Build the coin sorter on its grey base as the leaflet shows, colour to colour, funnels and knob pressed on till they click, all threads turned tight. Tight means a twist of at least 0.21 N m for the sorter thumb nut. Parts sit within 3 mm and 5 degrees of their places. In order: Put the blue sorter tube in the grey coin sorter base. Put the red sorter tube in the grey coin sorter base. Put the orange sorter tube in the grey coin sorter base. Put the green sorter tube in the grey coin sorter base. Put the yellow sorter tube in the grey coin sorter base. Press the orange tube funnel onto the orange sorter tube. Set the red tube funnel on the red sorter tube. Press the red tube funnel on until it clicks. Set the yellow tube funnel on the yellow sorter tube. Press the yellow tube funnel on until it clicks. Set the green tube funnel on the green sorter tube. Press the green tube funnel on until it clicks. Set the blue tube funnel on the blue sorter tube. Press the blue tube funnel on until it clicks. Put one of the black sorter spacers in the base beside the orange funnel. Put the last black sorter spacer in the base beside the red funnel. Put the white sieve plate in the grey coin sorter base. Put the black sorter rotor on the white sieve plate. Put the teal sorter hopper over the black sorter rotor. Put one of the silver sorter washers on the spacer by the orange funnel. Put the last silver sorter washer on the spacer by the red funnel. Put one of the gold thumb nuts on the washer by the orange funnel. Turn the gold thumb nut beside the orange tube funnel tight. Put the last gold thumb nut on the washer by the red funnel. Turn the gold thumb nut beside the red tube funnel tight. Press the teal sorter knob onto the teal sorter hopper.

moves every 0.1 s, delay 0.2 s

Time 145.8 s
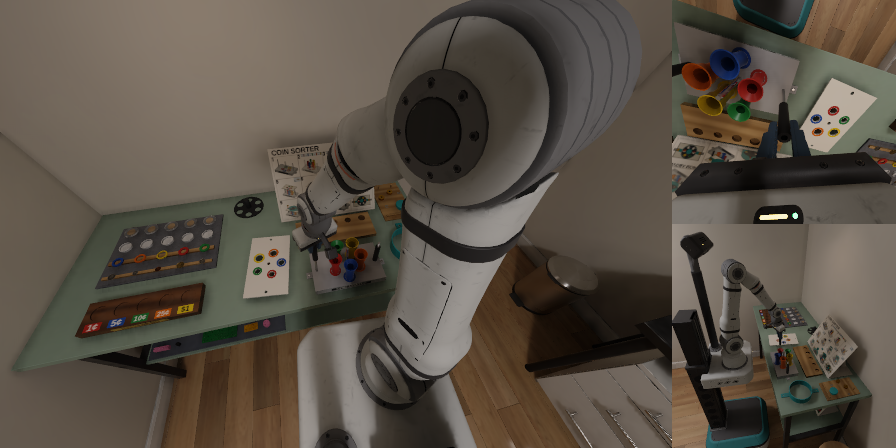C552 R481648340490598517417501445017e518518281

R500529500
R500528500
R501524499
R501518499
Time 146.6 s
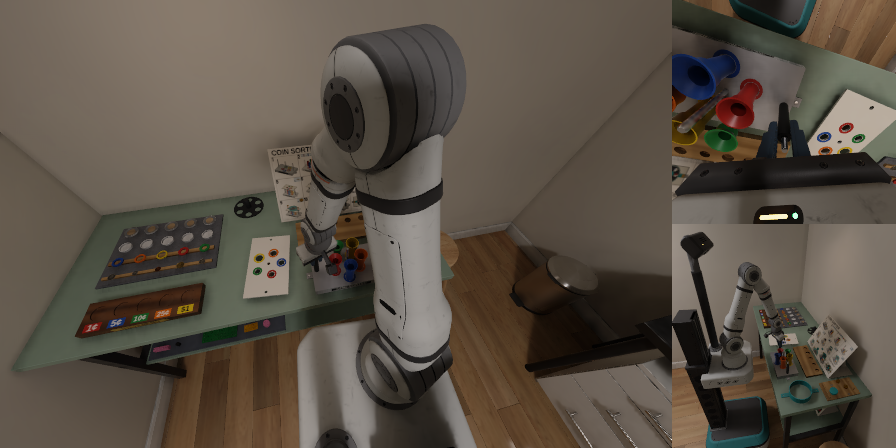C552 R480666340490598517417501445017e508523297

R501501499
hold
hold
R500500500
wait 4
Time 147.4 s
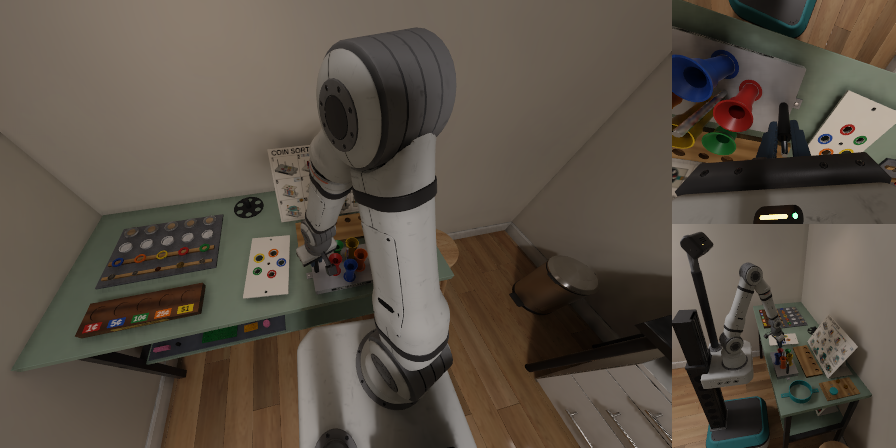C552 R480667340490598517417501445017e507524298

hold
hold
hold
R500500500500500500527
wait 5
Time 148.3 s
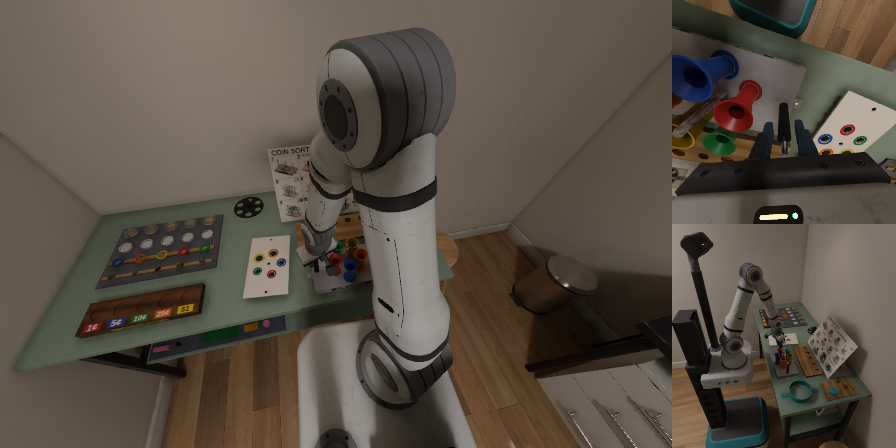C552 R480667340490598517417501445035e507524298

R500498500
R501494499
R501488499
R500481499
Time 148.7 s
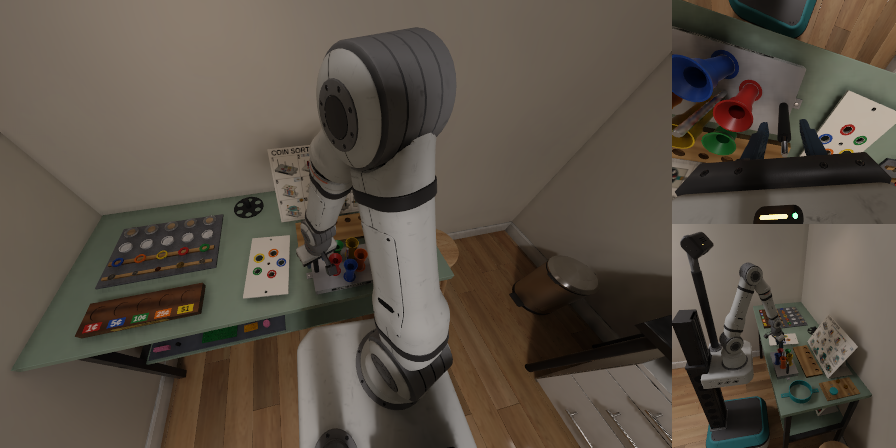C552 R480666340490598517417501445044e508524297

R497475501499501499500
R487472505498502499500
R474472510497502499500
R460481514497502498500
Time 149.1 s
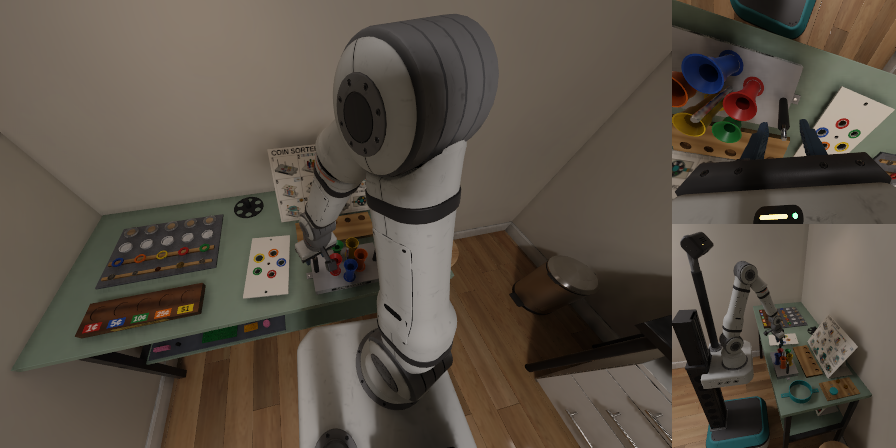C552 R480659340491598516416501445044e511521291

R451490517497503497500
R447497518496504498500
R447500518496504498500
R448503518496503498500
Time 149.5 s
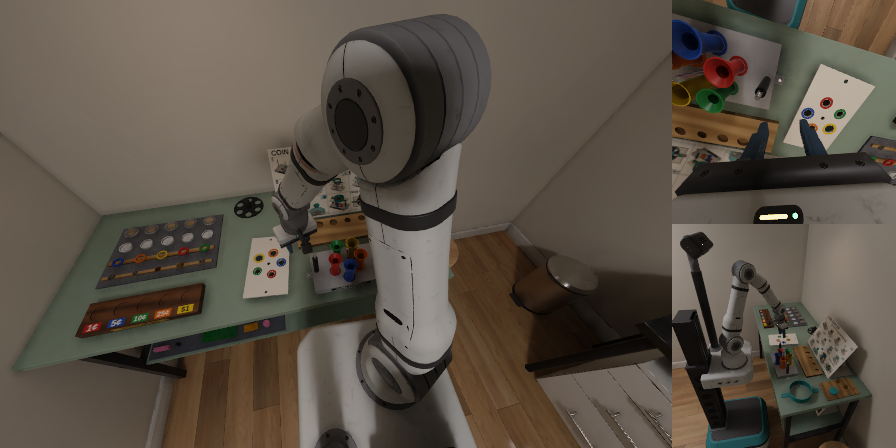C552 R465650345494599513414502448044e507522291

R449507518496503499500
R455516516497503499500
R465526512497503499500
R479538506497503499500
